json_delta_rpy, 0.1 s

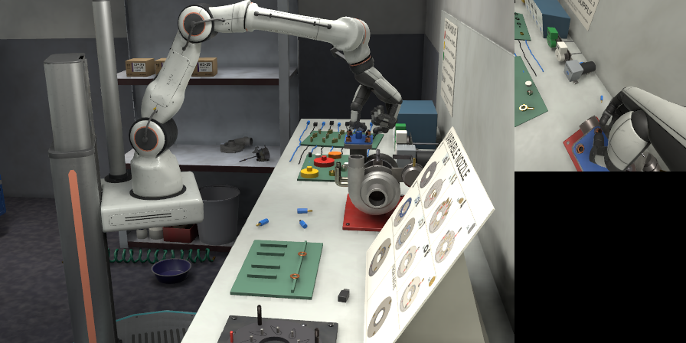R 655 -200 1013, -23 -1 -97, 97 6 -23, 8, tips 24 45 155, 25 88 157, 9 62 105, -14 57 94, -30 55 85. Base. Camera 27 -1835 1450, 17 94 -30, 98 -19 -3

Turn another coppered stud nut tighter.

{"arm": {"grip": 0.05, "thumb": {"thumb_x": 0.6, "thumb_y": 2.3, "thumb_z": 0.0}, "index": {"index_x": 0.4, "index_y": -2.8, "index_z": -0.4}}}
